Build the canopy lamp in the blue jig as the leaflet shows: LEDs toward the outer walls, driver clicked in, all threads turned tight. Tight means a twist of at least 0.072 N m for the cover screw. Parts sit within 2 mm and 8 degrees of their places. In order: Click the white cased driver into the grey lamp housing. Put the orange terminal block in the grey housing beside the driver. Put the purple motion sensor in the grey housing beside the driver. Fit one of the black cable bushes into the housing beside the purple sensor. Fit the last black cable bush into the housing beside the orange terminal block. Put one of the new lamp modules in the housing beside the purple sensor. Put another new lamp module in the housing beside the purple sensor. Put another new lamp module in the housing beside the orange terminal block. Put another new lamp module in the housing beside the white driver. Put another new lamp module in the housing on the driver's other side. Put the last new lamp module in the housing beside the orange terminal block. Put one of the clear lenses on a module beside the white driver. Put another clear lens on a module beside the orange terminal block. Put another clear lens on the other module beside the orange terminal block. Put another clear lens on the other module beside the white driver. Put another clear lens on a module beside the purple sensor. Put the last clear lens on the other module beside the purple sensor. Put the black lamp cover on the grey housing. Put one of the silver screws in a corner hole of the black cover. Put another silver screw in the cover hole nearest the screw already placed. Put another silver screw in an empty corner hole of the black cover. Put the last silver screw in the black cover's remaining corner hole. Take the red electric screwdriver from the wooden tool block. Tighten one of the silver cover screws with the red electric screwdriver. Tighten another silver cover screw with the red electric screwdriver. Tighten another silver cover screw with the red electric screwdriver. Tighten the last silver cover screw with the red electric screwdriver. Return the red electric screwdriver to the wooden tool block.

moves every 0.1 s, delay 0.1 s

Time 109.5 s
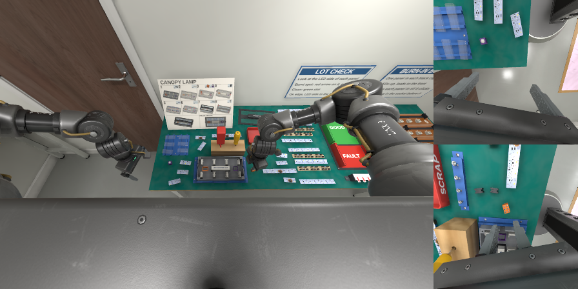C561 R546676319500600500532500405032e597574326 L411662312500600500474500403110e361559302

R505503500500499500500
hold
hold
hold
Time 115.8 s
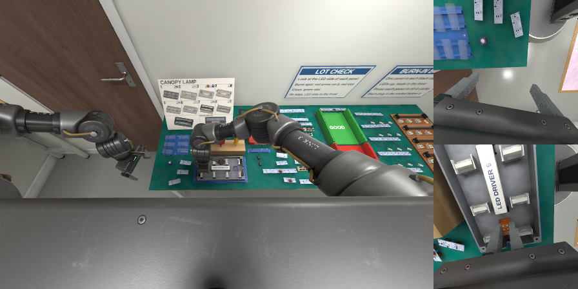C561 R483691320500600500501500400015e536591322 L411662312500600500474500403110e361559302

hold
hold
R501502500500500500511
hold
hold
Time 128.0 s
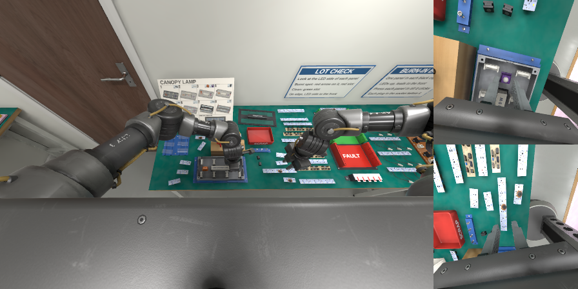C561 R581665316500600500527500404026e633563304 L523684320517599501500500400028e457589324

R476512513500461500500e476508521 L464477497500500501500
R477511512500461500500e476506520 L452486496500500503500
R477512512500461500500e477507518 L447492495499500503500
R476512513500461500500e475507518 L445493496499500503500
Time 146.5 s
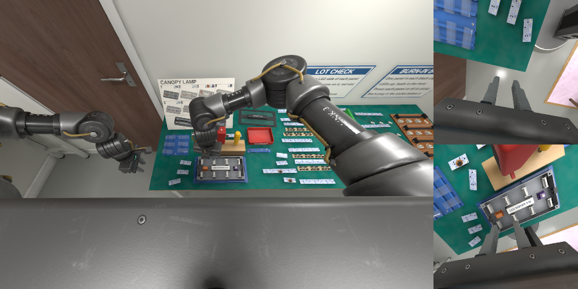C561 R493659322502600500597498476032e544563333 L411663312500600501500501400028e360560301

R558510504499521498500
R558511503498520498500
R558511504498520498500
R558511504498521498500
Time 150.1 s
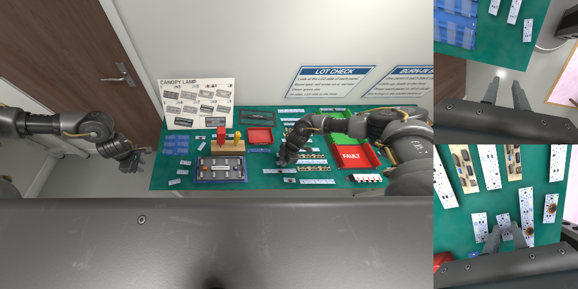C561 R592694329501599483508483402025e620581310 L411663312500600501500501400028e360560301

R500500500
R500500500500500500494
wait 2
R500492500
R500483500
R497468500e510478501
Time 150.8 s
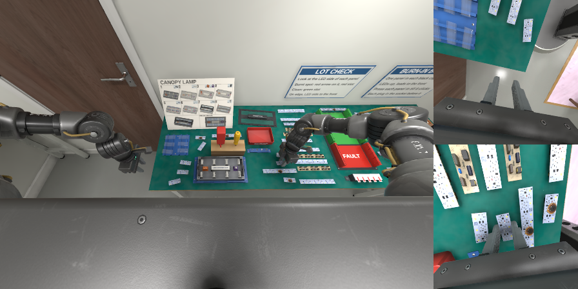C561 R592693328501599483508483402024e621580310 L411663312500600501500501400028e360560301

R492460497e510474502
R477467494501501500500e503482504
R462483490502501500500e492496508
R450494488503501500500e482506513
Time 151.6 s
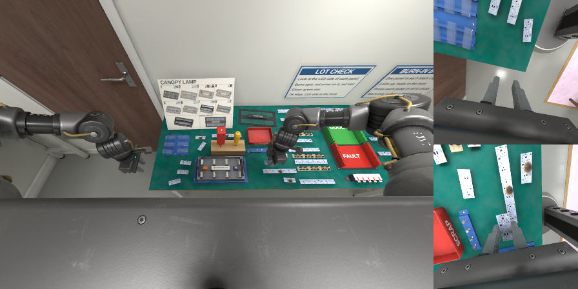C561 R567678322501599490505490401024e615576316 L411663312500600501500501400028e360560301

R444501485503501501500
R444501485504502500500
R444501486504502500500
R444501486504501500500e445513513
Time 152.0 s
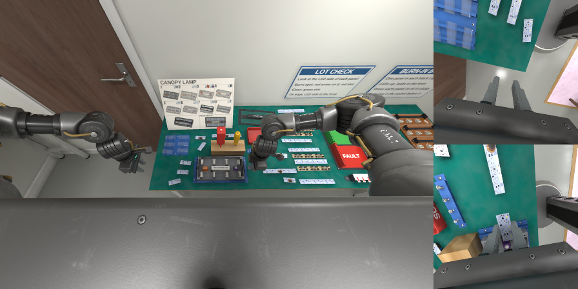C561 R544679317500600495503495400024e598582323 L411663312500600501500501400028e360561301

R447502486503501500500e445511510
R462507490503501500500
R479512495
R493511498
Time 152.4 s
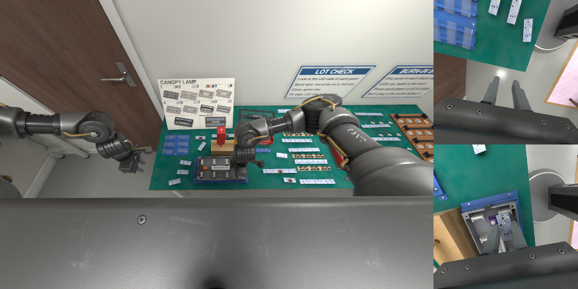C561 R524680312500600499501499400024e578587327 L411663312500600501500501400028e361560301

hold
R501501500
hold
hold
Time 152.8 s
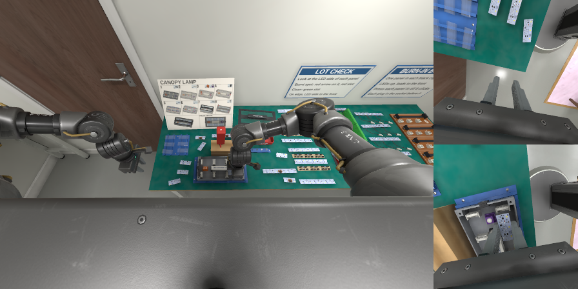C561 R521683311500600500501500400024e575589326 L411662312500600501500501400028e360560301

R500512500500501500500
R501522500
R502521500
R501512500
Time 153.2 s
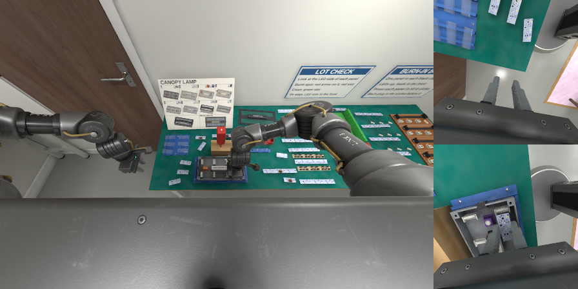C561 R522687311500600500500500400024e576592325 L411663312500600501500501400028e361560301

R500507500
R500507500
hold
R500503500
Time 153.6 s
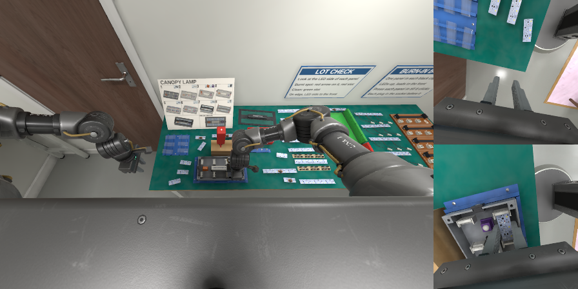C561 R522691311500600500500500400024e576595323 L411663312500600501500501400028e361560301

hold
hold
R500503500500500500510
R500503500500500500503
hold
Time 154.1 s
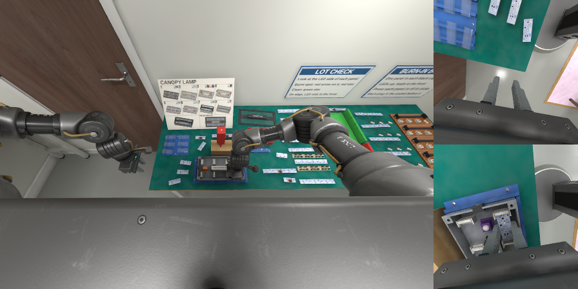C561 R522691312500600500500500400029e576595324 L411663312500600501500501400028e361560301

hold
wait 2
R500501499
R500500499
R500493499
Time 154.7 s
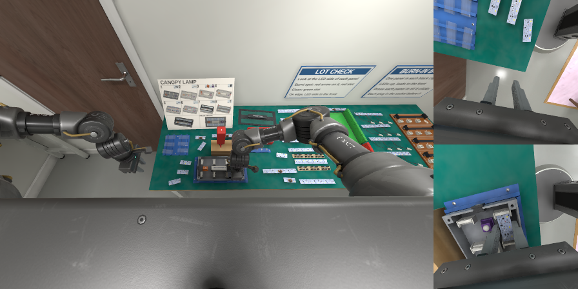C561 R522691312500600500500500400027e576595323 L411663312500600501500501400028e360560301

R500481499
R505471502500500500509
R513467505501501500500e512475511
R525474510502502500500
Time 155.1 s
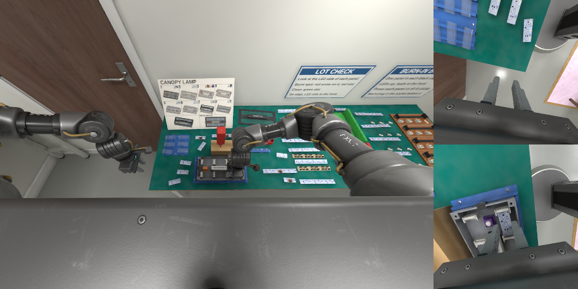C561 R522685312500600500500500400027e577591325 L411663312500600501500501400028e360560301

R539486516502502500500
R549496520503502500500
R552499521503503500500
R552499520503503500500
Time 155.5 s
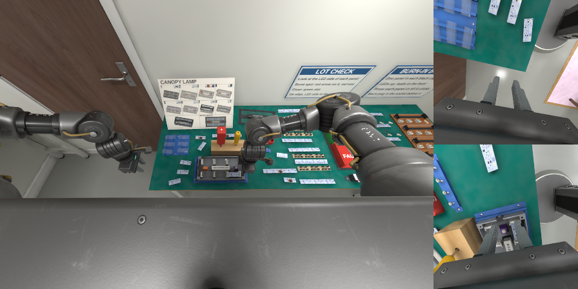C561 R537677317500600504498504400036e592583325 L411662312500600501500501400028e361560301

R553499521504503500500
R552499522504503500500e546485480
R551499521504503499500
R552499522504503499500
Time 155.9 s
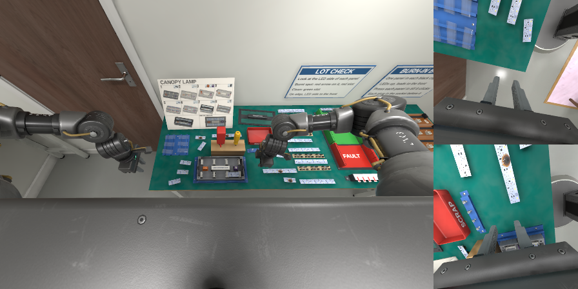C561 R558677326500600508493508401036e612578318 L411662312500600501500501400028e360560301

R553500520503502500500
R553499521503502500500
R552499521504503500500e528488477
R545500519504503499500
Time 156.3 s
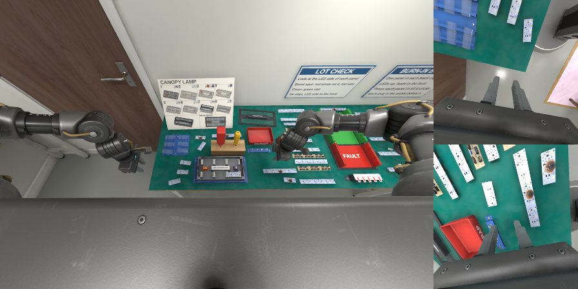C561 R579677334501599513490513401036e627573308 L411662312500600501500501400028e360560301

R535502514503502499500
R522504508
R509504504
R502503501
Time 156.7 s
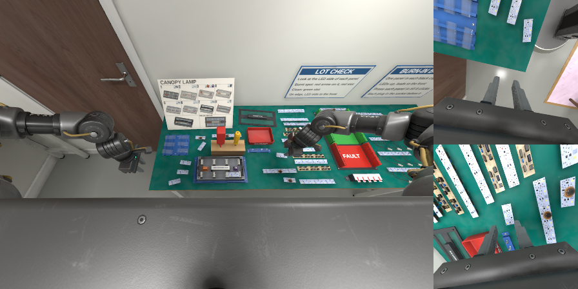C561 R594678340503599517487517402036e633571302 L411663312500600501500501400028e360560301

R499502500
hold
hold
hold
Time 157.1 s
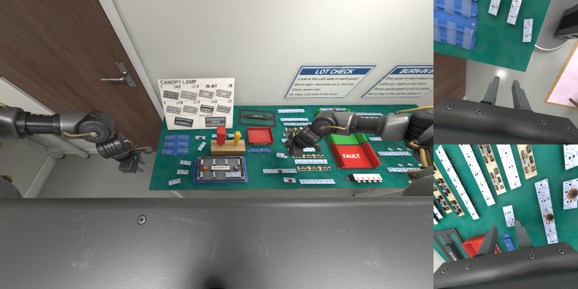C561 R594679341503599517487517402036e633572302 L411663312500600501500501400028e360560301

R500518499500501500500
R499535499
R499538499500501500500
R500528501
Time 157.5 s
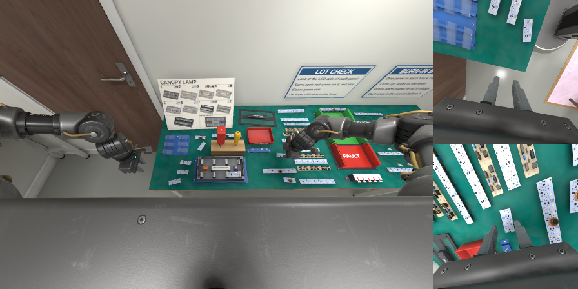C561 R594688341503599517486517402036e631576302 L411663312500600501500501400028e360560301

R500516500
R500507499
hold
hold
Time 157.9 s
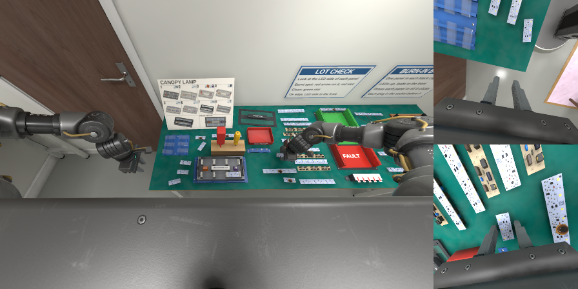C561 R594694341503599517486517402036e629581302 L411663312500600501500501400028e360560301

R500501500500500500483
hold
hold
hold
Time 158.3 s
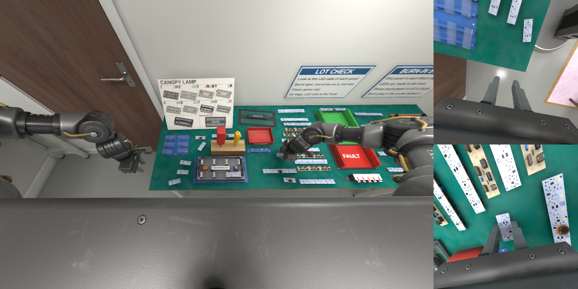C561 R594694341503599517486517402024e628581302 L411663312500600501500501400028e360560301

hold
R500499500500500500494
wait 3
R500492500e502493502
R500483500e505488501
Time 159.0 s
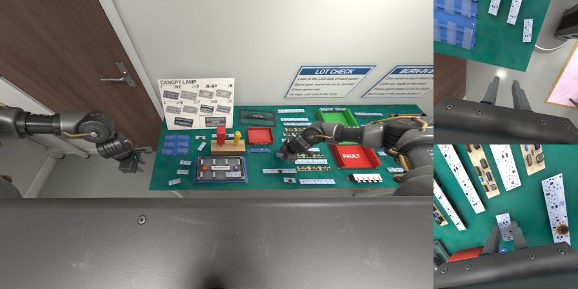C561 R594694341503599517486517402024e629581302 L411663312500600501500501400028e360560301

R497469499e509480500
R492462498e509477501
R479468495499499501500
R466481492497498501500
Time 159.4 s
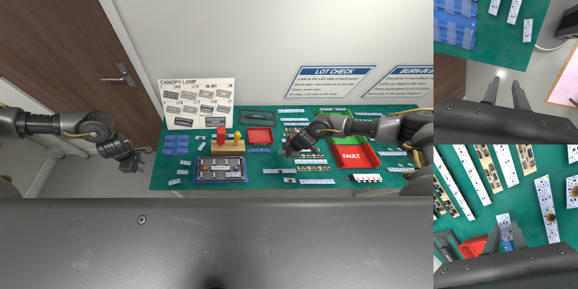C561 R592681340503598517486517403024e631574303 L411662312500600501500501400028e360560301

R454493489496497500500
R449499488496497500500
R446501487496497500500
R446501487496497500500e461509527
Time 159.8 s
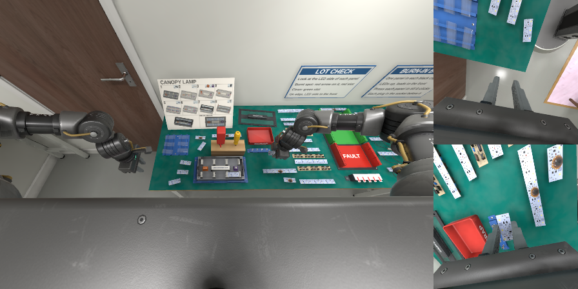C561 R574678335501599512490512401024e624575310 L411662312500600501500501400028e360560301

R447501486496497500500e458508526
R447501486496497500500e456510523
R447501487496497500500e455511520
R446501487496497500500e453511518
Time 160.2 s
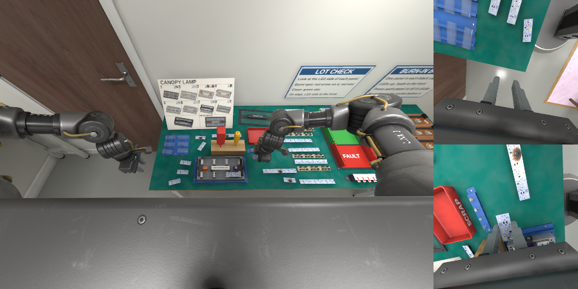C561 R552679330501600507494507400024e607579320 L411663312500600501500501400028e360560301

R447501487496497500500e451509516
R448501488497497500500e451508513
R453502492497497500500e455507509
R462504497497497500500e464507505
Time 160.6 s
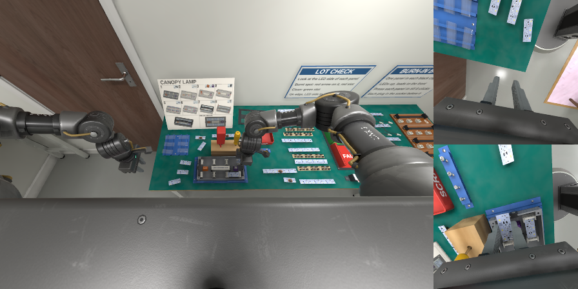C561 R530679325500600502498502400024e587583327 L411662312500600501500501400028e360560301

R476508506e476505502
R489510514e487503501
R498508513
hold
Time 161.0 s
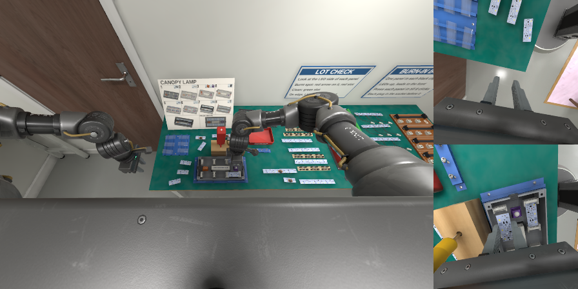C561 R522682328501600500500500400024e576585328 L411663312500600501500501400028e361560301

R500500501
hold
hold
R500512501
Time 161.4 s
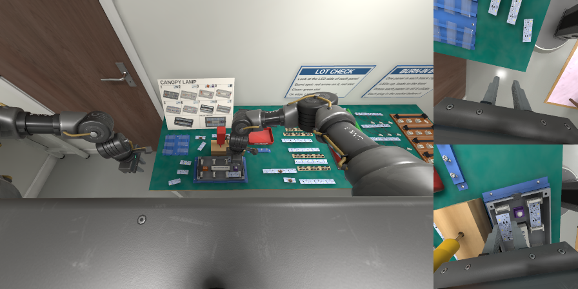C561 R522683329500600500500500400024e575585328 L411662312500600501500501400028e360560301

R500522501
R500521501
R500512500
R500508500
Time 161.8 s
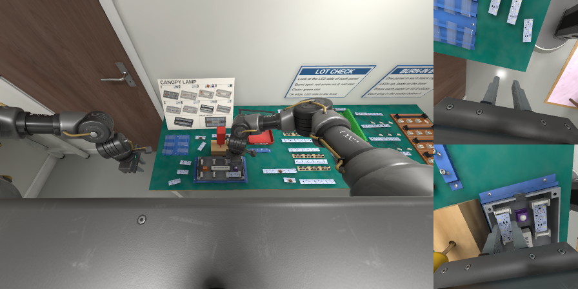C561 R521689330500600500500500400024e574589326 L411662312500600501500501400028e360560301

R500508499
R500508499
hold
hold
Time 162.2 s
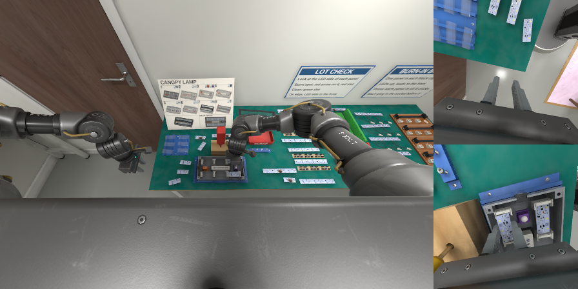C561 R522691330500600501500501400024e574590326 L411663312500600501500501400028e360560301

hold
hold
R501502499500499500510 L518508495497496500508
R501502499500499500504 L536516490494493500500
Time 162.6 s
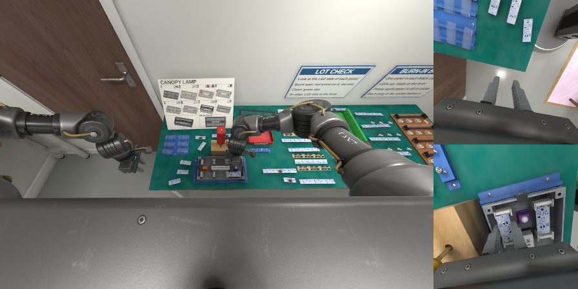C561 R522691330500600500500500400023e574591326 L412663312500600501501501400028e361560301

L547521487492492500500
R501502500 L547520487493491499500e541521531
L547520486493491499500e540523526
L544519487493491499500e538524520
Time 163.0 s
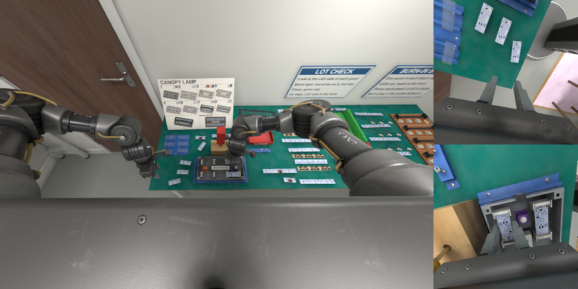C561 R521691329500600500501500400028e574591326 L430671306501600490513490401036e375569313

L535518490494493499500e531522513
L524516493497496499500
R501501501 L512510496499498499500
R501498501 L504504499
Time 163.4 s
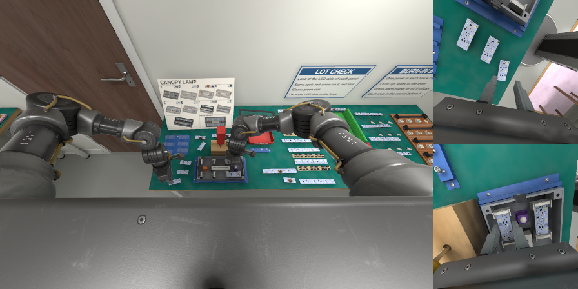C561 R521691329500600500501500400028e574591326 L443678302503599484521484404036e388578319

R501487501 L500501501
R501475499
R506468488
R514467478e520482505
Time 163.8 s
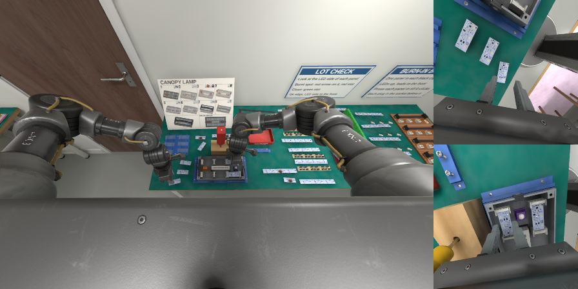C561 R522685329500600500501500400027e575588327 L443679302503599484522483404036e388579319

R529474478e532483501
R543481485e544485496
R552486489e553487490
R555487490e555486486
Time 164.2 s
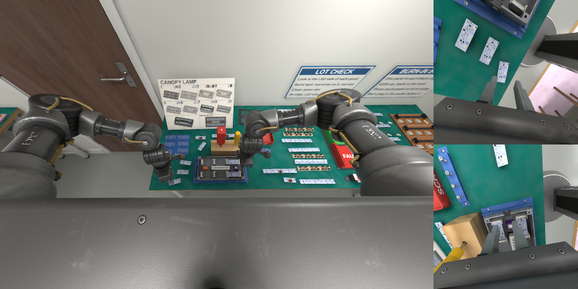C561 R535675322500600501501501400027e587581327 L443679302504599484522483404036e389579319

R556487491e556484482
R555487491e555483478
R554487491e555484473
R554488491e552484469
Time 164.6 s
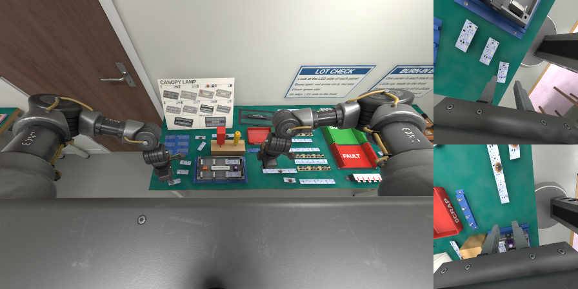C561 R557669318500600501501501400027e610575320 L443679302504599484521483404036e388579319

R554488491e551481466
R554488492e547480463
R545490493
R534492495
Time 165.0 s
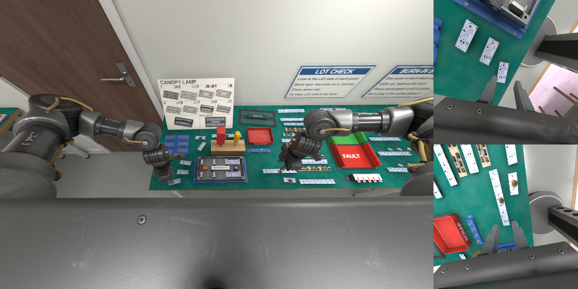C561 R579665314500600501501500400027e630568306 L443679302503599484522483404036e388579319

R519495497
R507498499
hold
hold
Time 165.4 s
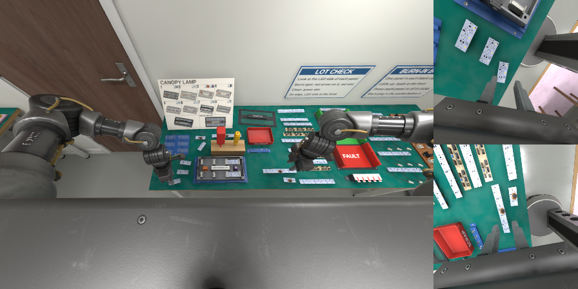C561 R586663313500600500501500400027e638565298 L443679302503599484522483404036e388579319

L499518499499499500500
L499535498499497500500
L498538498
L499528500
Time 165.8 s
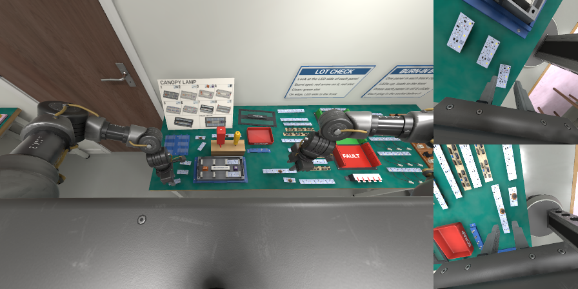C561 R586663313500600500501500400027e638565298 L443688302504598483524482405036e389583318

R500500500 L499516501
L500507500
L501502500
hold
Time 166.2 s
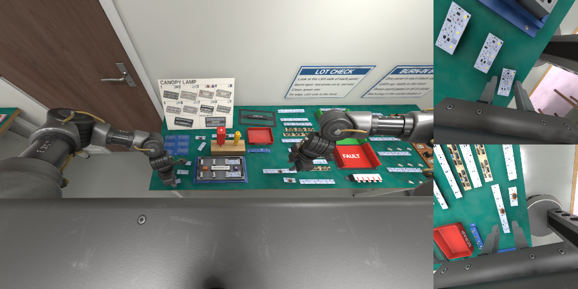C561 R586663313500600500501500400027e638565298 L443694302504598483524482405036e390588316

L500500500500500500483
hold
hold
hold
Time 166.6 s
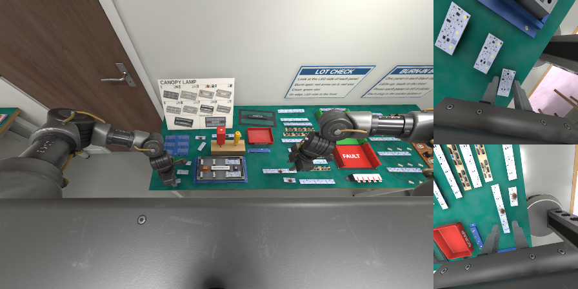C561 R586663313500600500501500400027e638565298 L443694302504598483524482405025e390589316

hold
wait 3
L500492500
L500483500
L503469500
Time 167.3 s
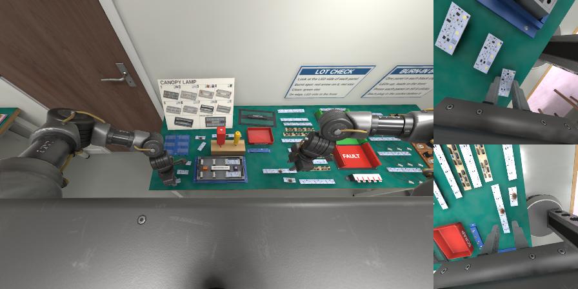C561 R586663313500600500501500400027e638565298 L443693302504598483524482405024e390588316

L507462501501500500500
L520468504502503501500
L534482507504506501500e537491523
L546494509505508502500e552501524
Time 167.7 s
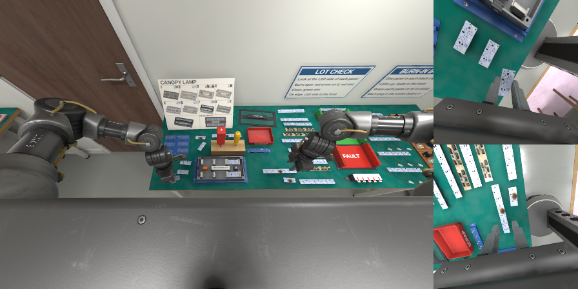C561 R586663313500600500501500400027e638565298 L446680303504599485523484404024e391581320

L552499511506508501500e558504520
L553501510505508501500
L552501511506509501500
L552502510506509500500
